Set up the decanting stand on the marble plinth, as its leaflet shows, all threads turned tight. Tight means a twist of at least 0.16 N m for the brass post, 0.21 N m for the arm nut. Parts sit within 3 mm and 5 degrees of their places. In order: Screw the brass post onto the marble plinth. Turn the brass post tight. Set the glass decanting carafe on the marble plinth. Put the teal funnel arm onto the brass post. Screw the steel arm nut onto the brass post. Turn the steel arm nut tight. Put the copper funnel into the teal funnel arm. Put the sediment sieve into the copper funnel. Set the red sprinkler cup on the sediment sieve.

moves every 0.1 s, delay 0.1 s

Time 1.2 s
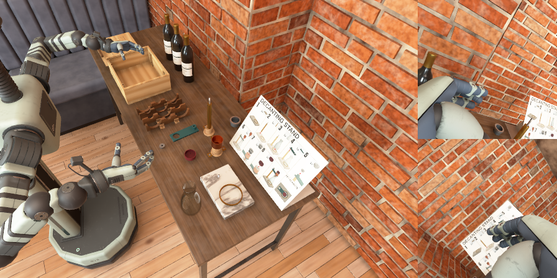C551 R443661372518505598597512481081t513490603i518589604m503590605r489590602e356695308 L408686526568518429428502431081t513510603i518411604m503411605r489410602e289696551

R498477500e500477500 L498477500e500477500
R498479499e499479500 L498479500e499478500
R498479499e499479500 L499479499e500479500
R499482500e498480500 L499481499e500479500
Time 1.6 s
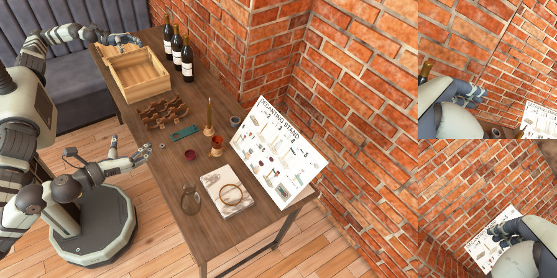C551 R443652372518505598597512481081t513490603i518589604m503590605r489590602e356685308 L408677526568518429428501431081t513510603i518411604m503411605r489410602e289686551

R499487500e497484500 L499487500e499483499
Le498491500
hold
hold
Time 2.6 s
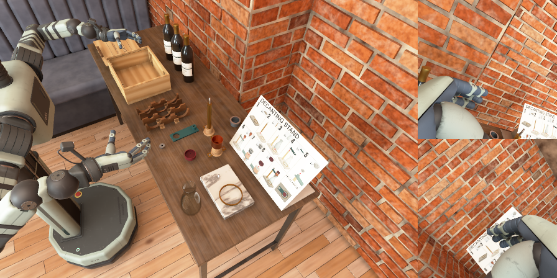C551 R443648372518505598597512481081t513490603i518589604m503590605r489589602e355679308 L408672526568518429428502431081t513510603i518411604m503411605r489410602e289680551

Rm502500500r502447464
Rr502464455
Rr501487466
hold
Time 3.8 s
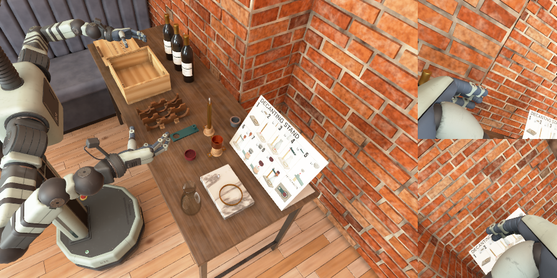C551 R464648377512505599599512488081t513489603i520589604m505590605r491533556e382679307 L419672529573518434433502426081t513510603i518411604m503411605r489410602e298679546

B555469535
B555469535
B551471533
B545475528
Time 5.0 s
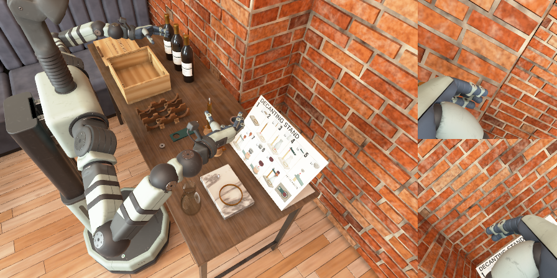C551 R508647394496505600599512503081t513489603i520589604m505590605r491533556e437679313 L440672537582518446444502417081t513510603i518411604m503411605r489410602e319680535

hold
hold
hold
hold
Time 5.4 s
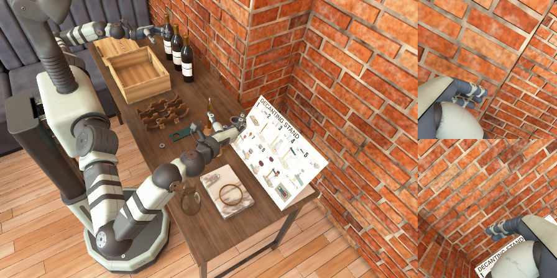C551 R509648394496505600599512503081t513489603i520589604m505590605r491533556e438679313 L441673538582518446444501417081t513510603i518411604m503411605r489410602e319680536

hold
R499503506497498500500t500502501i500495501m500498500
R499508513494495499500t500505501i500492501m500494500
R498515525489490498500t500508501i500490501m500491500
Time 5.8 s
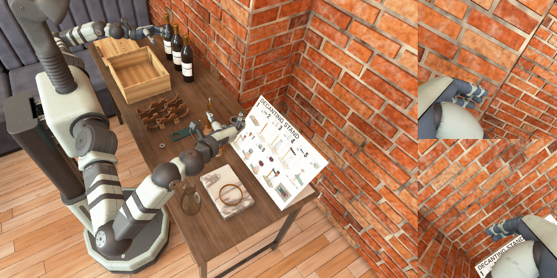C551 R509649396494508600599512505081t513490604i520586605m505589605r491533556e438679313 L441672537582518446444502417081t513510603i518411604m503411605r489410602e319680536

R496521536484486496500t500510501i500490500m500490500
R494526548479482494500t500511500i500490500m500489500
R494531555476479493500t500511500i500496500m500490500
R494533559475478490500t500504500i500496500m500495500
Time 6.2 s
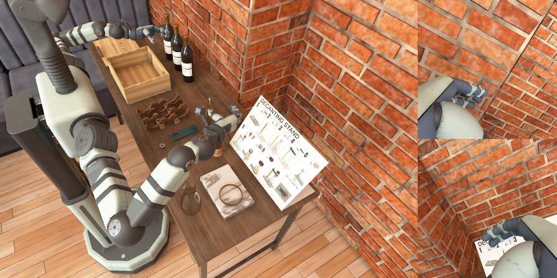C551 R506659412474533591597509524059t513503605i520573605m505576605r491533556e447670316 L441672537582518446445502417081t513510603i518411604m503411605r489410602e319680536

R494534559476478488500t500504500m500496500
R492534559477477486500t500506500i500496500m500497500
R492533559478477485500t499500500i500499500m500499500
R491533559480477483500t500502500i500498500m500498500
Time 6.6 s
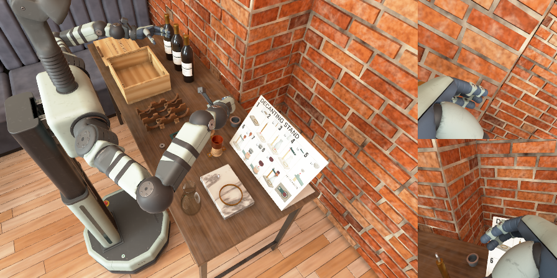C551 R503676436457566562585505553048t513509605i520570605m505570605r491533556e465655332 L441673538582518446445501417081t513510603i518411604m503411605r489410602e319680535

R491534560482477481500t500499500i500501500m500501500e531477565
R490535560483477480500e525480570
R490535559484477479500m500501500e518484573
R489534558485477478500e511488574
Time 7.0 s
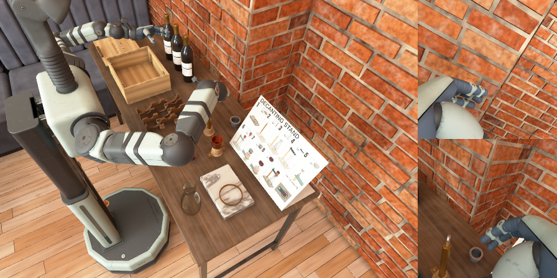C551 R499691460464589527563502578049t513509605i520570605m505571605r491533556e477644359 L441673538582518446445501417081t513510603i518411604m503411605r489410602e319680535

R489534557488477477500
R490531551490479478500
R491526542493483481500
R493518529496488487500
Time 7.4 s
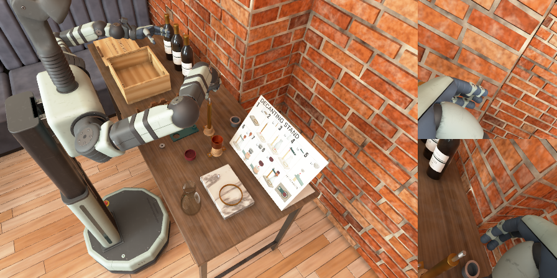C551 R496706483489599503535501594050t513508605i520570605m505571605r491533556e479640389 L441673538582518446445501417081t513510603i518411604m503411605r489410602e319680535

R496511516498492492500
R499505506499496496500
hold
hold
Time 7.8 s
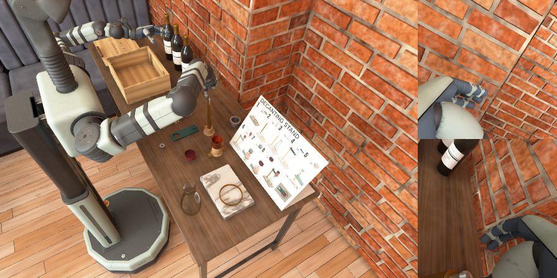C551 R495710489500600500525501597050t513508605i520570605m505571605r491533556e477641400 L441672538582518446444502417081t513510603i518411604m503411605r489410602e319680535

hold
hold
hold
R499498497
hold
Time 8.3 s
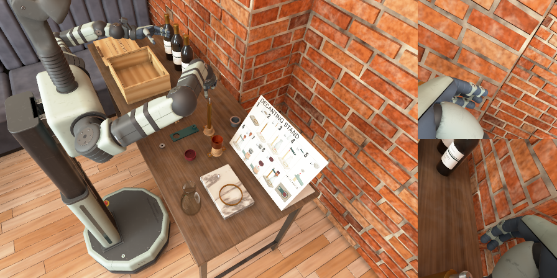C551 R494710489500600500525500597050t513508605i520570605m505571605r491533556e477641400 L441673538582518446444501417081t513510603i518411604m503411605r489410602e319680535

hold
hold
hold
R501505497
R502513495
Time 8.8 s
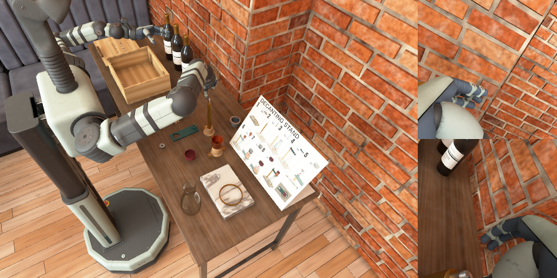C551 R495711489500600500525500597050t513508605i520570605m505571605r491533556e477641400 L441673538582518446444501417081t513510603i518411604m503411605r489410602e319680535

R503525493
R504533494501500499500e508522500
R503534496
R501528498
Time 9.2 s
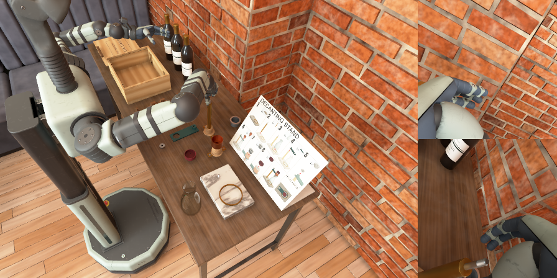C551 R496723487500600500525500597050t513508605i520570605m505571605r491533556e480648399 L441672538582518446444501417081t513510603i518411604m503411605r489410602e319680535

R500520498
R499514498
R499507498
R499502499500500500500
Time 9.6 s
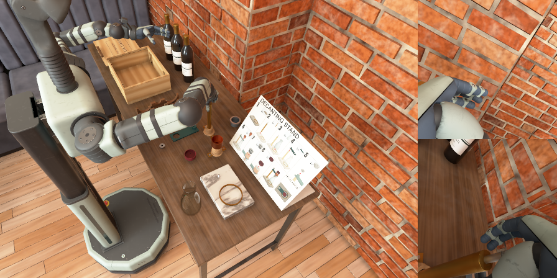C551 R496730487500600500526500597050t513508605i520570605m505571605r491533556e480651400 L441673538582518446444501417081t513510603i518411604m503411605r489410602e319680535

hold
hold
R500499498t500501500i500499500m500498500
Rt500504500i500495500m500495500
Rm500495500
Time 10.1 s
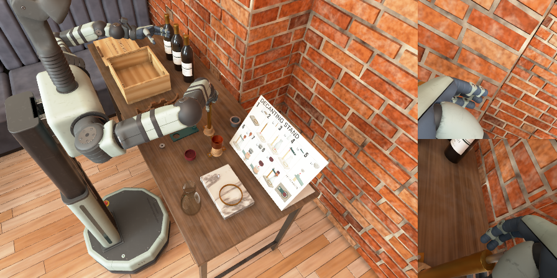C551 R496730487500600500526500597049t513509605i520570605m505570605r491533556e480652400 L441673538582518446444501417081t513510603i518411604m503411605r489410602e319680535

Rt500504500i500495500m500495500
Rt500504500i500495500m500495500
Rt500504500i500495500m500495500
Rt500504500i500495500m500495500
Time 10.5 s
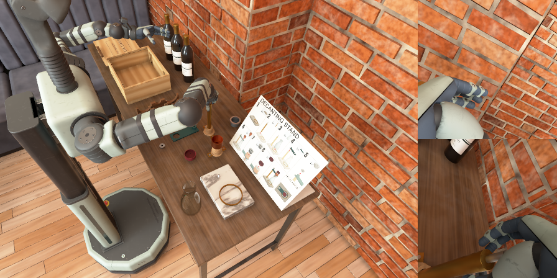C551 R496730487500600500526500597036t513514605i520563606m505563605r491533556e480652400 L441673538582518446444501417081t513510603i518411604m503411605r489410602e319680535

Rt500504500i500494500m500495500
Rt500505500i500494500m500495500
Rt500505500i500494500m500495500
Rt500505500i500494500m500495500
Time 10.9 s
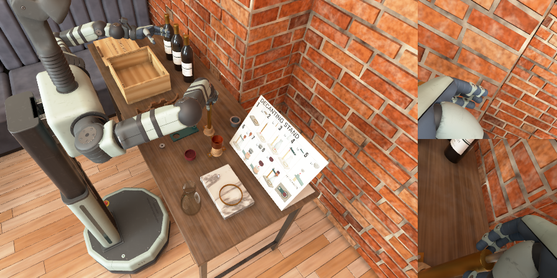C551 R496730487500600500526500597024t513519605i520556606m505557605r491533556e480652400 L441673538582518446444501417081t513510603i518411604m503411605r489410602e319680535

Rt500505500i500494500m500495500
Rt500506500i500494500m500495500
Rt500500499i500499500m500495500
Rt500500499m500494500
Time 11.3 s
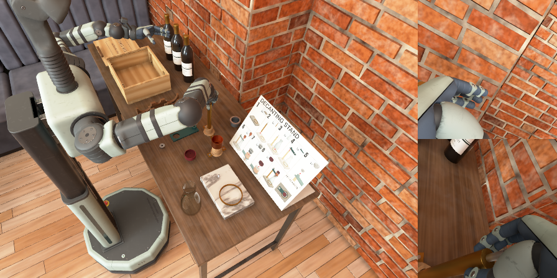C551 R496730487500600500526500597017t513522605i520552606m505552606r491533556e480652400 L441672538582518446444502417081t513510603i518411604m503411605r489410602e319680535

Rt500507499i500495499m500499499
Rt501515497i499492498m500497498r500501498
Rt501518496i499491497m500496497r500500497
Rt501516496
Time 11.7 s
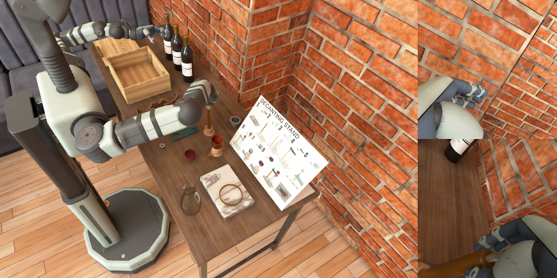C551 R496730487500600500526500597016t513522605i520551606m505550605r491534554e480652400 L441673538582518446444501417081t513510603i518411604m503411605r489410602e319680535

Rr500500498
Rm499494498r500500498
R499496499i498491497r500500498
R499492499t502516495r500500498
R499487499t502517495i498490497m500494497r500500498
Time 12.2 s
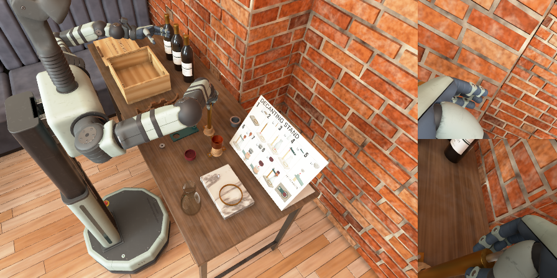C551 R496730487500600500526500597015t512523605i521550606m505550605r491534551e480652400 L441673538582518446444501417081t513510603i518411604m503411605r489410602e319680535

R499483499t503519494i498489496m500493496r500501498
R499483498t503519494m500492496r500501498
R499487498r500501498
R500492498i497489496
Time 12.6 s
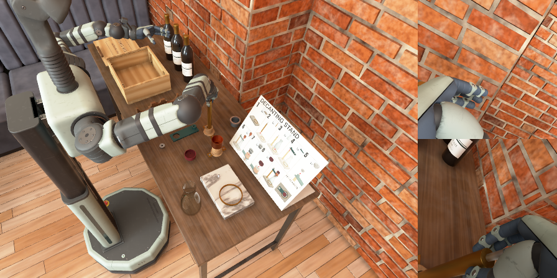C551 R496724487500600500526500597014t513523605i521550606m505550605r491535549e480648399 L441673538582518446444501417081t513510603i518411604m503411605r489410602e319680535

Rr500501499
hold
hold
R499492499
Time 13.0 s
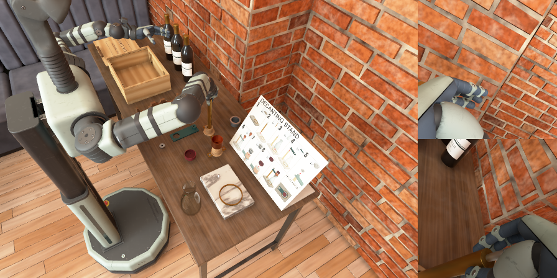C551 R496723487500600500526500597014t513523605i521550606m505550605r491536547e480647399 L441673538582518446444501417081t513510603i518411604m503411605r489410602e319680535

R499484498
R499472494500496500500
R500464488500490500500e498486487
R503462477500479500500
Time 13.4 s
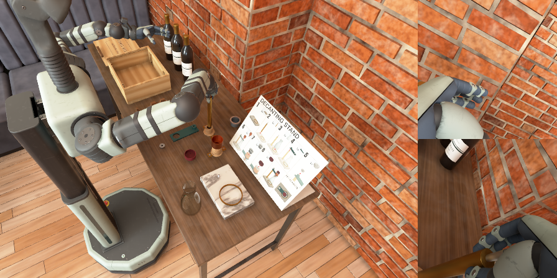C551 R496717487500600500524500597014t513523605i521550606m505550605r491536547e479644398 L441673538582518446444501417081t513510603i518411604m503411605r489410602e319680535

R506465466500468500500
R507467460499462500500
R506469459499461501500
R506473459499461501500
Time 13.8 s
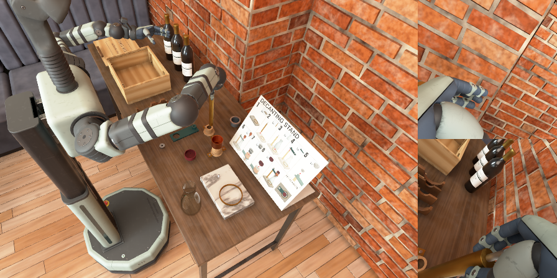C551 R499703475501600500483500599014t513523605i521550606m505550605r491536547e478638388 L441672538582518446444502417081t513510603i518411604m503411605r489410602e319680535

R506478458499461500500
R506483456500461500500
R507488453500461500500
R508494451499460500500
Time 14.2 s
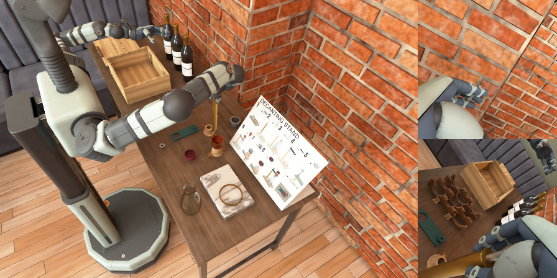C551 R502694458500600501433500575014t513523605i521550606m505550605r491536547e475632387 L441673538582518446445501417081t513510603i518411604m503411605r489410602e319680535

R508499450498460500500
R508505452498461499500
R508510454499461499500t503519494i497488496m500493497
R507517456498461500500e500505515
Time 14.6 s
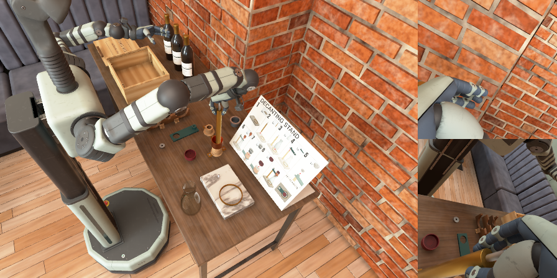C551 R507695436500600501402500520014t513523605i521550606m505550605r491536547e471628394 L441673538582518446445501417081t513510603i518411604m503411605r489410602e319680535

R507522458498460500500e502509515
R507527460498460500500e502511518
R506530463498461500500e502514522
R505530467499464499500e502517525
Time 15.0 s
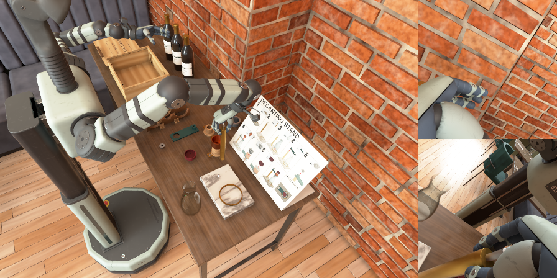C551 R510705419499600501407499464015t513523605i520551606m506550605r491536547e472632401 L441672538582518446444501417081t513510603i518411604m503411605r489410602e319680535

R504526471499468499500e502520525
R502518479499476500500e502519521
R501511487500485501500e501514515
R500504493500493500500e500507507
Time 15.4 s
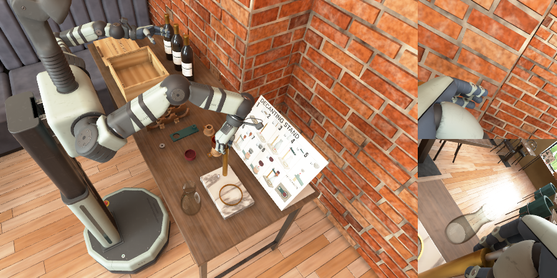C551 R512715409500600500426500432015t513523605i520551606m506550605r491536547e472637409 L441672538582518446444502417081t513510603i518411604m503411605r489410602e319680535

R499500496500498500500e501504502
hold
hold
hold
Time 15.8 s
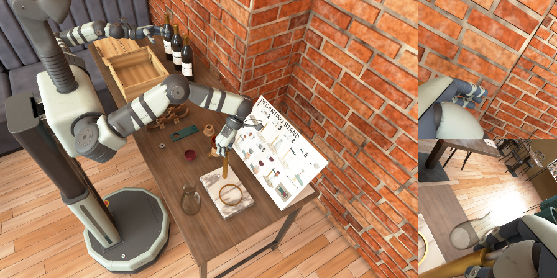C551 R512716408499600500431499428015t513523605i520551606m506550605r491536547e472639411 L441672538582518446444502417081t513510603i518411604m503411605r489410602e319680535

hold
R498499498
hold
hold
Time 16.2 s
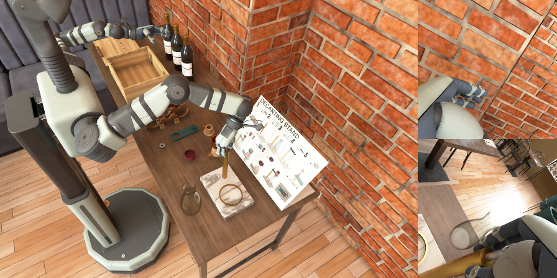C551 R512716408499600500431499428015t513523605i520551606m506550605r491536547e472639411 L441673538582518446444501417081t513510603i518411604m503411605r489410602e319680535

hold
R494500504
R489501509
R484503514499500499500
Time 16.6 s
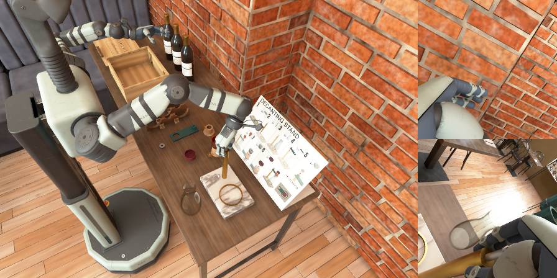C551 R511716408499600500431499428015t513523605i520551606m506550605r491536547e471639412 L441672538582518446444501417081t513510603i518411604m503411605r489410602e319680535

R483505515
R488507510
R494508503
R498505498500500500500
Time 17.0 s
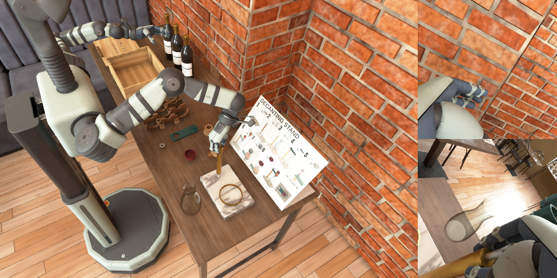C551 R506718414500600499431499428015t513523605i520551606m506550605r491536547e467639419 L441673538582518446445501417081t513510603i518411604m503411605r489410602e319680535

hold
Ri498487495m499494497 L499499498
hold
hold
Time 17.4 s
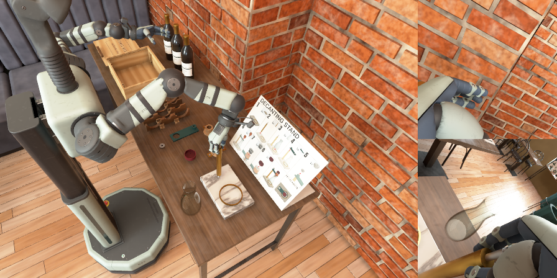C551 R506720414500600499431499428015t513523605i520551606m505550605r491536547e467640419 L441673538582518446444502417081t513510603i518411604m503411605r489410602e319680535

hold
R499500498
R500502498
R500503498
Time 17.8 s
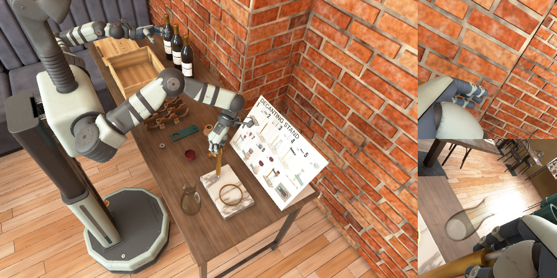C551 R505720414500600499431499428014t513523605i520550606m505550605r491536547e467640420 L441673538582518446445501417081t513510603i518411604m503411605r489410602e319680535

R500504498
R499504498
R499504498
R499499498
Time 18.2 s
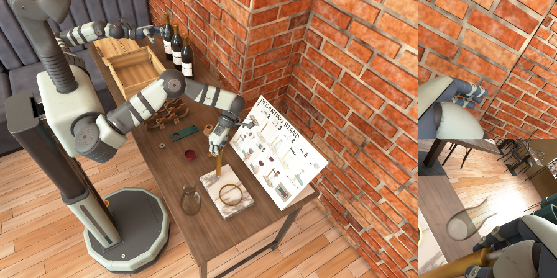C551 R506722414500600499431499428014t513523605i520550606m505550605r491536547e468641420 L441673538582518446444501417081t513510603i518411604m503411605r489410602e319680535

hold
R500499498
hold
hold
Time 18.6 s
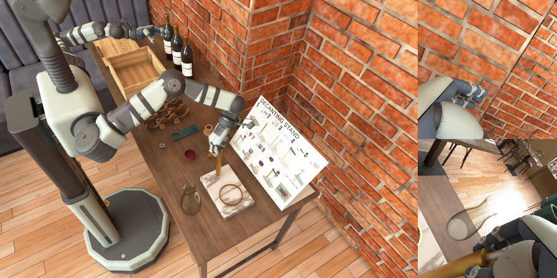C551 R506722414500600499431499428014t513523605i520550606m505550605r491536547e468641420 L441673538582518446444501417081t513510603i518411604m503411605r489410602e319680535

hold
R499498498
R499496498
hold
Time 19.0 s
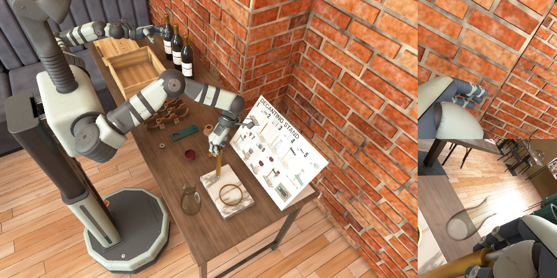C551 R506721414500600499431499428014t513523605i520550606m505550605r491536547e468641420 L441673538582518446444501417081t513510603i518411604m503411605r489410602e319680535

R497498499499500498500
R497501499499500497500i497487495
R497503499
R499504498
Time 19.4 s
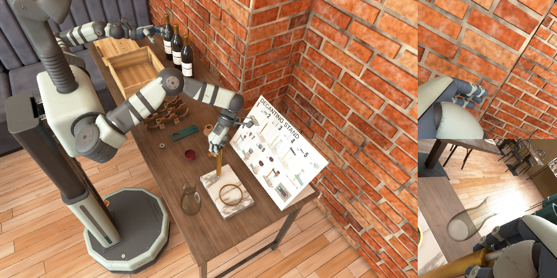C551 R506721414502600498430500428014t513523605i520550606m505550605r491536547e466640422 L441673538582518446444502417081t513510603i518411604m503411605r489410602e319680535

R499504498
R500504498
R499504498
hold
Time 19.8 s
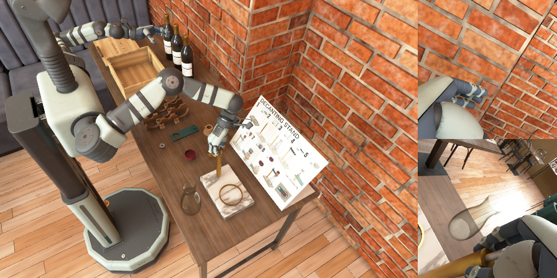C551 R506723414502600498430500428014t513523605i520550606m505550605r491536547e466642423 L441673538582518446444501417081t513510603i518411604m503411605r489410602e319680535

R498500499
R497498499500500500500t500520494m501498500
hold
hold
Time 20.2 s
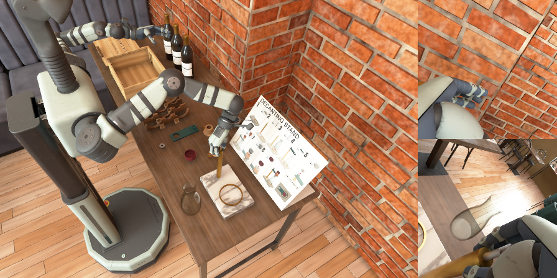C551 R506724414503600498430500428015t515522605i520550606m505548605r491536547e466642423 L441673538582518446444501417081t513510603i518411604m503411605r489410602e319680535

hold
Rt499520493m500498499
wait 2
R497498499501501501500
R497498498501504501500
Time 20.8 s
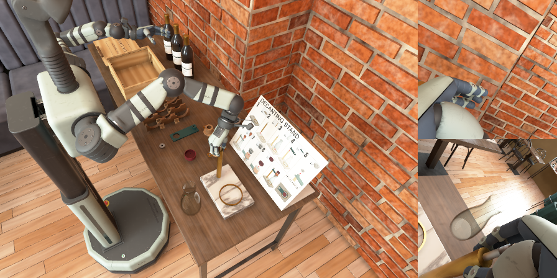C551 R506724414503600497430500429015t515522605i520550606m506548605r491536547e466642423 L441673538582518446444501417081t513510603i518411604m503411605r489410602e319680535

R497498498501509500500
R497499498502516500500
R497499497503530501500
R497499497504543502500
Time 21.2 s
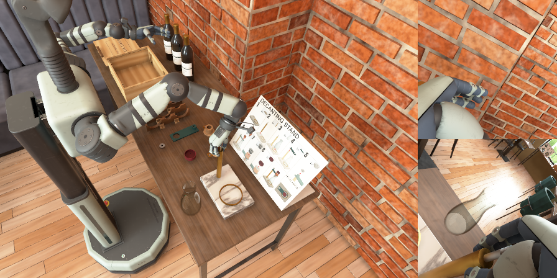C551 R506724414502600499419501442015t513522605i520550606m506548605r491536547e470641416 L441673538582518446444501417081t513510603i518411604m503411605r489410602e319680535

R498499496503549502500
R497499496502550501500
R497499497501550500500
R497499497501549500500t508521495
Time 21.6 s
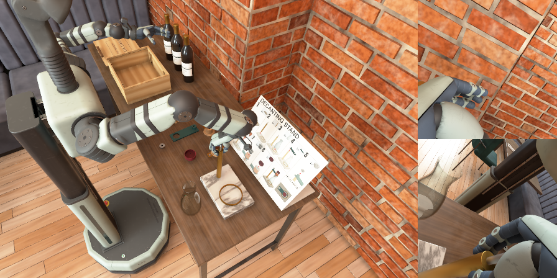C551 R506724414500600501400500507014t507522604i519548605m506550605r491536547e478639394 L441673538582518446444501417081t513510603i518411604m503411605r489410602e319680535

R498499496501549500500
R498499495501550500500t510521494m499495498
R498499494501550500500
R498500494501550501500
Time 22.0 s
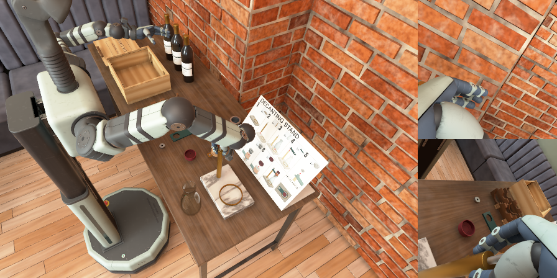C551 R506724415500600501428500570014t507523605i519549606m505551605r491536547e476633380 L441673538582518446445501417081t513510603i518411604m503411605r489410602e319680535

R498500493501550501500t511519494i498488495m500493497e484482471
R497500493501546500500e484484475
R497500492500528500500e490491486
R497500493t511517495i497485494m500490496
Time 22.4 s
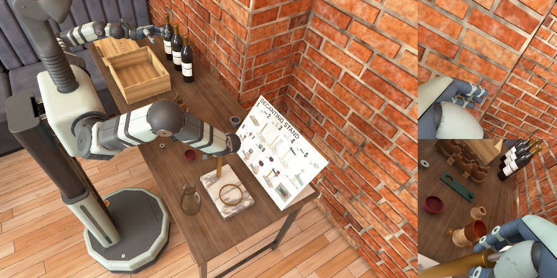C551 R506724415500600501485499599014t509525604i520551606m505553606r491536547e470625368 L441673538582518446444501417081t513510603i518411604m503411605r489410602e319680535

hold
Rt508515495
R498500494499501501500
R498500494499503500500
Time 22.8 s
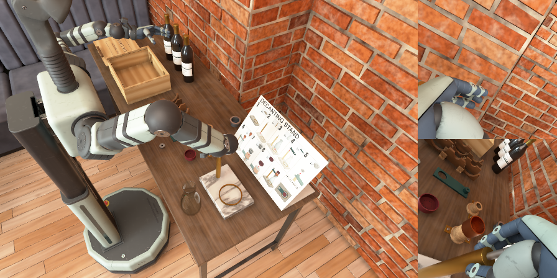C551 R506724415500600501489499599015t515526604i519554606m505552606r491536547e469625367 L441673538582518446444501417081t513510603i518411604m503411605r489410602e319680535

R498500495499505500500t503514495i498483494
R498500496500509500500
R499500496500516501500
R499500497500530501500i498482493
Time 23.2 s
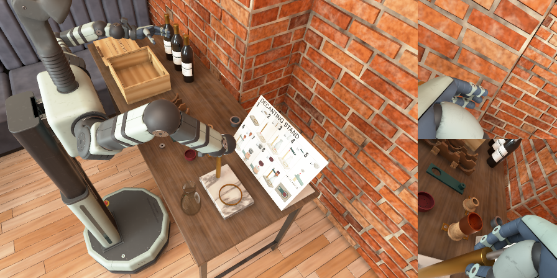C551 R506724415500600501502499600015t514525604i520553606m505552606r491536547e467623366 L441673538582518446444501417081t513510603i518411604m503411605r489410602e319680535

R499500497500543500500
R499500497500548499500
R499499497501549499500
R499499497501549500500t502516495m499493497
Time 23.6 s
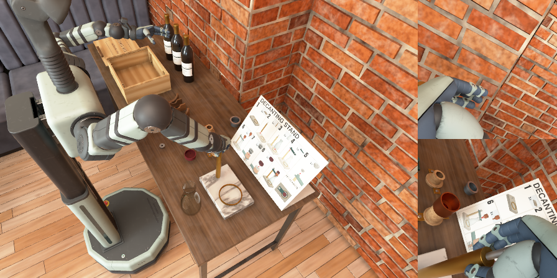C551 R506724415499600500555500584014t515525604i522552606m506551605r491536547e464619366 L441673538582518446444502417081t513510603i518411604m503411605r489410602e319680535

R499499498501550500500
R498498499501548499500e494490550
R498498499501547499500
R499498500502547499500
